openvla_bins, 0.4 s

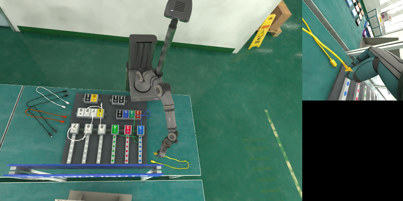R 47 392 1251, -47 35 81, -22 85 -49, 2, tips 13 28 104, 13 49 105, 6 37 56. Base. Camera 1366, 15 -46 -88

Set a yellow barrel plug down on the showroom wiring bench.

143 84 74 126 136 142 0 128 128 128 128 128 128 128 128 127 128 128 128
